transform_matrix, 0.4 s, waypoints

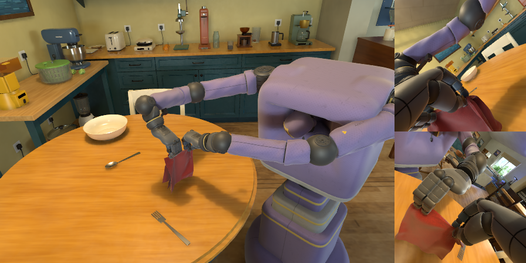R 583 -311 180, 0 0 -100, -8 100 0, 0, tips 17 32 106, 26 43 106, 7 43 106. L 498 -316 167, 5 -53 -85, -7 85 -53, 0, tips 16 -33 106, 26 -44 107, 7 -44 107. Camera 1027 314 699, -59 -64 -49, -72 69 -4
right matrix: -0.997 -0.083 -0.003 0.583 -0.083 0.997 -0.004 -0.311 0.003 -0.004 -1.000 0.180; gripper: 0.000; thumb: 0.017 0.032 0.106; index: 0.026 0.043 0.106; middle: 0.007 0.043 0.106
left matrix: -0.996 -0.067 0.050 0.498 -0.083 0.846 -0.526 -0.316 -0.007 -0.529 -0.849 0.167; gripper: 0.000; thumb: 0.016 -0.033 0.106; index: 0.026 -0.044 0.107; middle: 0.007 -0.044 0.107

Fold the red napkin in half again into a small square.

right matrix: -0.996 -0.087 -0.001 0.585 -0.087 0.996 -0.007 -0.299 0.002 -0.007 -1.000 0.167; thumb: 0.022 0.068 0.085; index: 0.026 0.021 0.090; middle: 0.007 0.030 0.099
left matrix: -0.996 -0.068 0.049 0.496 -0.084 0.850 -0.520 -0.305 -0.006 -0.522 -0.853 0.153; thumb: 0.022 -0.070 0.085; index: 0.026 -0.021 0.091; middle: 0.007 -0.030 0.099
